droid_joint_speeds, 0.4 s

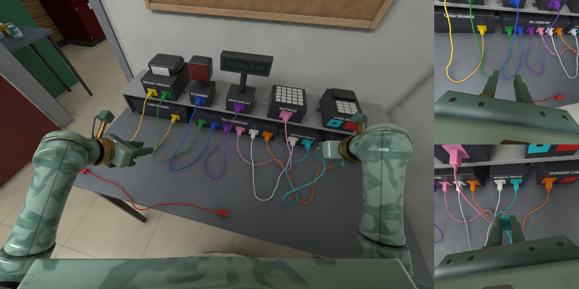R joints 7 18 11 126 64 -125 47, 429 -347 169, 50 -1 -87, -3 -100 0, 18. L joints 3 29 -1 132 71 -96 22, 430 232 198, 59 -37 -72, -53 -85 0, 33. Torso joints 400. Base. Head 0 53. Camera 120 0 628, 60 0 -80, 0 -100 0

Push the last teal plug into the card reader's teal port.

[0.36, 0.14, 0.10, -0.50, -0.15, 0.11, 0.09, 1.00, 0.00, 0.00, 0.00, 0.00, 0.00, 0.00, 0.00, 0.70, 0.000, 0.000, 0.000, 0.000, 0.00, 0.00]
